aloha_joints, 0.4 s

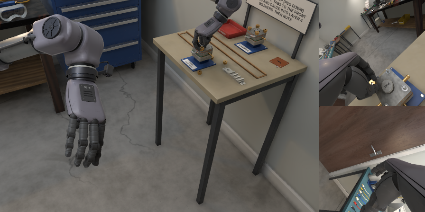R joints -17 26 135 159 94 -157, 338 -367 291, -13 -48 -87, 90 -42 9, 96, tips 15 -12 123, 26 105 124, 5 106 125, -16 106 122, -40 102 103. L joints 1 34 72 58 -105 -140, 261 471 104, -1 0 -100, 65 76 -1, 10, tips 15 -33 124, 21 -54 123, 5 -63 126, -12 -43 55, -28 -40 51. Torso joints 734. Base. Camera 700 -662 797, -37 65 -66, 86 52 3
[0.010, 0.593, 1.264, 1.019, -1.841, -2.448, 0.11, 0.015, -0.033, 0.124, 0.021, -0.054, 0.123, 0.005, -0.063, 0.126, -0.012, -0.043, 0.055, -0.028, -0.040, 0.051, -0.297, 0.458, 2.356, 2.775, 1.643, -2.733, 1.00, 0.015, -0.012, 0.123, 0.026, 0.105, 0.124, 0.005, 0.106, 0.125, -0.016, 0.106, 0.122, -0.040, 0.102, 0.103, 0.734, 0.000, 0.000, 0.000]

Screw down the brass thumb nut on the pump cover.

[-0.088, 0.692, 1.320, 1.280, -1.627, -2.136, 0.28, 0.015, -0.026, 0.123, 0.022, -0.067, 0.125, 0.005, -0.069, 0.125, -0.012, -0.040, 0.062, -0.028, -0.039, 0.055, -0.298, 0.456, 2.357, 2.774, 1.642, -2.734, 1.00, 0.015, -0.012, 0.123, 0.026, 0.105, 0.124, 0.005, 0.106, 0.125, -0.016, 0.106, 0.122, -0.040, 0.102, 0.103, 0.734, 0.000, 0.000, 0.000]
